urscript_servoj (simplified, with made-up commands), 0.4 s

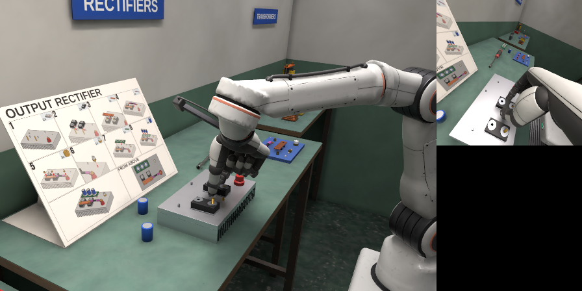R joints -49 13 84 -84 128 92, 505 263 85, 26 -2 -96, 7 -100 4, 12, tips 22 43 176, 22 87 178, 9 64 89, -14 61 79, -31 60 72. Torso joints 256. Base. Camera 155 950 476, 43 -83 -36, -88 -48 6
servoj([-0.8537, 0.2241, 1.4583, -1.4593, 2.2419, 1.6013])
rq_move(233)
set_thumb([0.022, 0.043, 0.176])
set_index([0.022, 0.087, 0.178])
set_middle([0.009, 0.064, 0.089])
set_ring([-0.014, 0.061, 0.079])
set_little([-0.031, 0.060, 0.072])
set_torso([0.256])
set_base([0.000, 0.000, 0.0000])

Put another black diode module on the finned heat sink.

servoj([-0.8522, 0.2232, 1.4686, -1.4488, 2.2266, 1.6154])
rq_move(255)
set_thumb([0.025, 0.069, 0.168])
set_index([0.026, 0.060, 0.168])
set_ring([-0.014, 0.060, 0.079])
set_little([-0.030, 0.059, 0.071])
